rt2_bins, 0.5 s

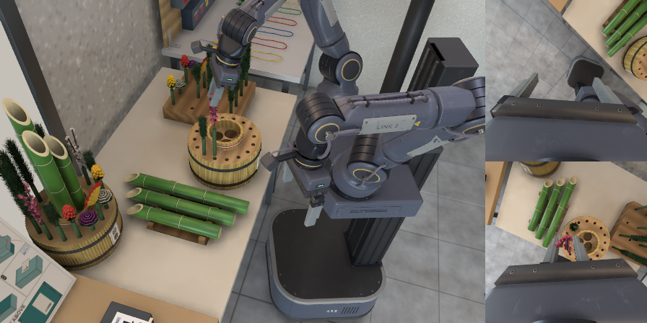R 474 12 380, 30 5 -95, 18 -98 1, 28. L 296 404 432, 3 1 -100, 26 -97 0, 110. Base. Camera 465 936 1142, -6 -67 -74, -100 5 3

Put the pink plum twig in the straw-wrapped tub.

0 127 131 90 128 128 128 197 128 128 128 128 128 128 0 128 128 128
